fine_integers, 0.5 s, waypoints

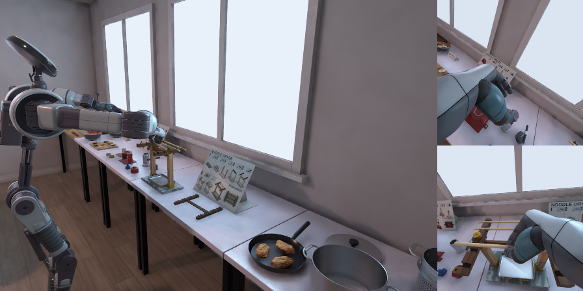R 650 -77 1112, 7 60 -80, 99 -16 -3, 0, tips 23 45 153, 25 69 155, 8 55 79. L 616 431 1231, 58 -58 -58, -70 -71 0, 47, tips 21 -24 153, 30 -91 155, 6 -91 154. Base. Camera -161 -1717 1577, 62 74 -26, 77 -63 3
65002,-7654,111238,-20070,-16959,-6342,0,2259,4484,15284,2521,6909,15469,849,5532,7872,61590,43089,123103,23278,-9536,12004,4651,2098,-2427,15303,2965,-9089,15460,595,-9147,15435,0,0,0

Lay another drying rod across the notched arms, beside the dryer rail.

64992,-7665,110907,-20083,-16990,-6388,0,2651,6116,14763,2734,5378,14910,849,5539,7871,61562,43068,123129,23272,-9538,12015,4634,2096,-2438,15304,2962,-9085,15461,598,-9139,15431,-14,7,2
